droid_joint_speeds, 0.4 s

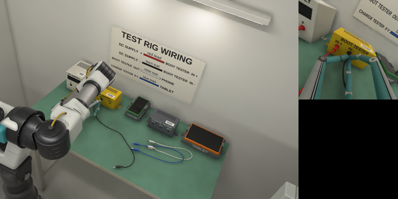R joints 95 -2 -145 105 -164 91 58, 624 -44 49, 96 -6 -29, -7 -100 0, 1, tips 0 -5 199, 3 5 198, -7 6 200. Torso joints 392. Base. Camera -438 -610 1233, 71 18 -68, 37 -91 16

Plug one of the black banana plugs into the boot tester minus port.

[-0.01, -0.01, 0.00, 0.07, 0.00, 0.09, 0.02, 1.00, 0.000, 0.000, 0.000, 0.003, 0.001, 0.000, -0.013, 0.014, 0.005, 0.000, 0.000, 0.000, 0.000]
